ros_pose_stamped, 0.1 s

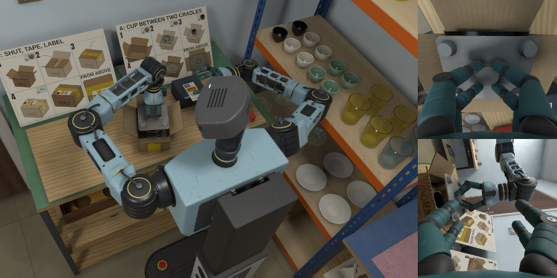R 463 -158 260, 0 100 0, 11 0 99, 80, tips 19 -49 131, 19 48 131, -19 48 131, -19 -48 131. L 484 19 163, 1 0 -100, 94 -33 1, 13, tips 19 14 131, 19 -14 131, -19 -14 130, -19 14 130. Base. Camera -367 389 1278, 47 -37 -80, -47 -87 12
right_pose: {position: {x: 0.4629, y: -0.1580, z: 0.2599}, orientation: {x: -0.042, y: -0.706, z: -0.706, w: 0.039}}
right_gripper: {position: 0.0801}
right_thumb: {thumb_x: 0.0188, thumb_y: -0.0486, thumb_z: 0.1314}
right_index: {index_x: 0.0186, index_y: 0.0478, index_z: 0.1311}
right_middle: {middle_x: -0.0186, middle_y: 0.0482, middle_z: 0.1310}
right_ring: {ring_x: -0.0186, ring_y: -0.0482, ring_z: 0.1309}
left_pose: {position: {x: 0.4843, y: 0.0186, z: 0.1627}, orientation: {x: 0.815, y: 0.579, z: 0.002, w: 0.002}}
left_gripper: {position: 0.0125}
left_thumb: {thumb_x: 0.0188, thumb_y: 0.0143, thumb_z: 0.1313}
left_index: {index_x: 0.0186, index_y: -0.0144, index_z: 0.1310}
left_middle: {middle_x: -0.0186, middle_y: -0.0137, middle_z: 0.1304}
left_ring: {ring_x: -0.0186, ring_y: 0.0145, ring_z: 0.1303}
base: {forward: 0.0000, left: 0.0000, turn_left: 0.000}

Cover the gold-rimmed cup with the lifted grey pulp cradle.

right_pose: {position: {x: 0.4629, y: -0.1582, z: 0.2599}, orientation: {x: -0.042, y: -0.706, z: -0.706, w: 0.039}}
right_gripper: {position: 0.0656}
right_thumb: {thumb_x: 0.0188, thumb_y: -0.0376, thumb_z: 0.1314}
right_index: {index_x: 0.0186, index_y: 0.0358, index_z: 0.1311}
right_middle: {middle_x: -0.0186, middle_y: 0.0362, middle_z: 0.1310}
right_ring: {ring_x: -0.0186, ring_y: -0.0362, ring_z: 0.1309}
left_pose: {position: {x: 0.4841, y: 0.0190, z: 0.1582}, orientation: {x: 0.815, y: 0.579, z: 0.002, w: 0.002}}
left_gripper: {position: 0.0001}
left_thumb: {thumb_x: 0.0182, thumb_y: 0.0098, thumb_z: 0.1300}
left_index: {index_x: 0.0186, index_y: -0.0083, index_z: 0.1289}
left_middle: {middle_x: -0.0186, middle_y: -0.0085, middle_z: 0.1284}
left_ring: {ring_x: -0.0186, ring_y: 0.0108, ring_z: 0.1290}
base: {forward: -0.0001, left: 0.0001, turn_left: 0.000}
